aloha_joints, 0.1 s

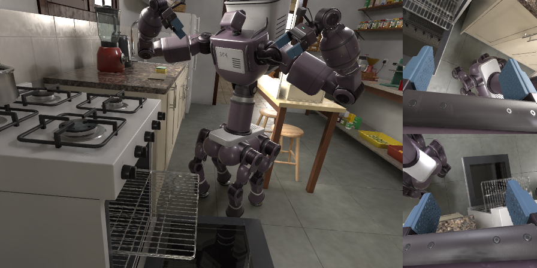R joints 81 56 -16 121 -55 89 -52, 500 -99 1186, -30 68 -67, 69 64 33, 94. L joints -2 65 75 136 -58 92 13, 383 403 1157, 49 -56 -67, -52 -80 30, 94. Torso joints 148. Camera 1291 875 1168, -66 -64 -38, -72 69 9
[-0.036, 1.132, 1.303, 2.373, -1.019, 1.598, 0.233, 1.00, 1.418, 0.975, -0.278, 2.108, -0.961, 1.558, -0.912, 1.00, 0.148]

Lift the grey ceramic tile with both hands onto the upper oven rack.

[-0.025, 1.134, 1.256, 2.395, -1.036, 1.552, 0.243, 1.00, 1.441, 1.005, -0.298, 2.114, -0.967, 1.570, -0.850, 1.00, 0.148]
